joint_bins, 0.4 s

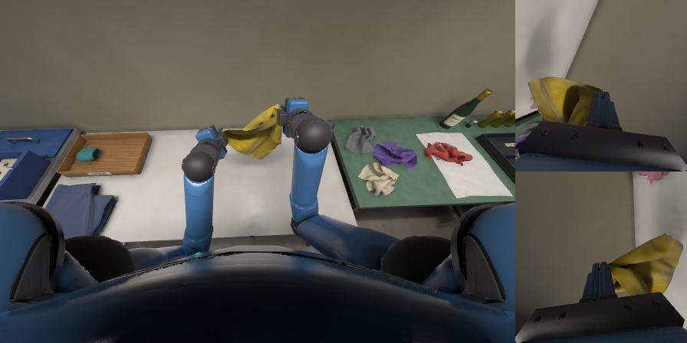R joints -21 20 144 -12 -100 -82, 544 -89 485, 89 12 -44, -44 1 -90, 3. L joints -17 2 146 -14 -84 -60, 519 136 407, 90 -3 -43, 41 36 84, 2. Torso joints 752. Base. Head 0 60. Camera 97 0 861, 50 0 -87, 0 -100 0

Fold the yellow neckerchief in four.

119 116 127 110 136 130 13 129 148 130 122 101 83 1 128 128 128 128 128 128
